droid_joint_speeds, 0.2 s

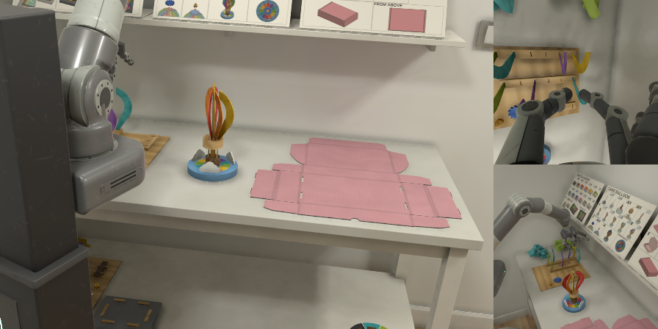R joints -16 40 34 89 -44 48 30, 587 442 201, 23 20 -95, 91 30 28, 11, tips 0 -18 176, 30 124 156, 0 16 178, -30 125 157. Torso joints 781. Base. Camera -609 -752 666, 80 45 -41, 51 -86 5

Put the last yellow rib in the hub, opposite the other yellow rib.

[-0.28, 0.44, -0.12, -0.61, -0.15, 0.37, -0.26, 0.93, 0.000, 0.000, 0.000, 0.000, 0.000, 0.000, 0.000, 0.000, 0.000, 0.000, 0.000, 0.000, 0.000, 0.000, 0.000, 0.00]
